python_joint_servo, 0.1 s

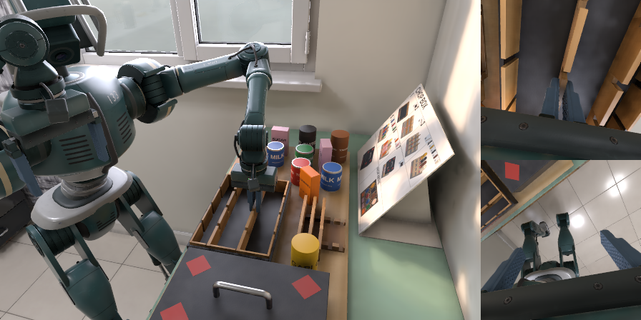R joints 143 44 -102 114 -46 98 -111, 314 -161 342, 0 0 -100, 0 -100 0, 110. L joints 107 47 -120 112 -86 69 -8, 423 208 52, 0 -1 -100, -93 -36 0, 7. Torso joints 353. Base. Camera 832 -353 638, -53 66 -53, 80 60 -5
right.servo_j([2.493, 0.773, -1.784, 1.995, -0.797, 1.716, -1.934])
right.gripper.move(0.110)
left.servo_j([1.862, 0.825, -2.092, 1.949, -1.494, 1.212, -0.146])
left.gripper.move(0.007)
torso.move(0.353)
base.move(0.000, 0.000, 0.000)

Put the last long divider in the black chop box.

left.gripper.move(0.022)
